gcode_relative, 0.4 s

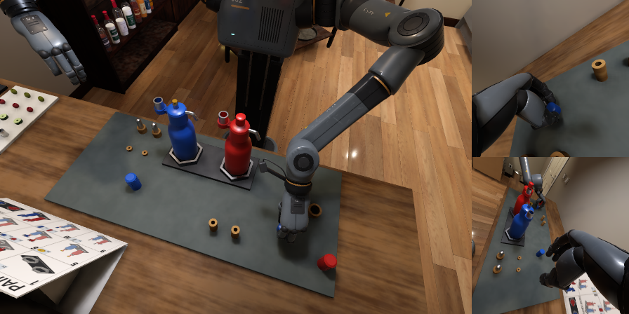R 532 -381 307, 1 0 -100, 51 86 0, 38, tips 16 19 124, 26 73 124, 6 73 125, -13 40 67. L 672 238 55, 0 0 -100, -96 -27 0, 17, tips 17 -29 123, 25 -63 124, 6 -63 125, -13 -41 58. Base. Camera 910 147 704, -54 -13 -83, -28 96 4

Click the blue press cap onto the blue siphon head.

T1 G91 G1 X0.0 Y0.0 Z0.0 A0.0 B0.0 C0.0 S37.0
T2 G91 G1 X-0.2 Y-0.1 Z6.0 A0.0 B0.0 C0.0 S2.6
T2 M100 (ring) -0.2 -0.9 -0.8
